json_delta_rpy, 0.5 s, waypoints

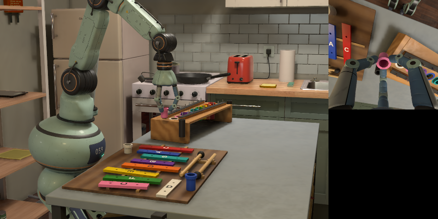R 399 -99 142, 0 -1 -100, 21 98 -1, 28, tips 0 -21 146, 20 11 146, -18 10 146. Base. Camera 1011 -1837 483, -33 93 -19, 94 33 -1

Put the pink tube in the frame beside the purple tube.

{"arm": {"position": {"x": 24.8, "y": 111.5, "z": 6.5}, "rotation": {"roll": 0.5, "pitch": -0.2, "yaw": 1.5}, "grip": 0.09, "thumb": {"thumb_x": 0.0, "thumb_y": 7.8, "thumb_z": -2.9}, "index": {"index_x": -10.9, "index_y": -6.0, "index_z": -4.9}, "middle": {"middle_x": 9.9, "middle_y": -5.6, "middle_z": -4.8}}, "base": {"forward": -0.1, "left": 0.0, "turn_left": 0.0}}
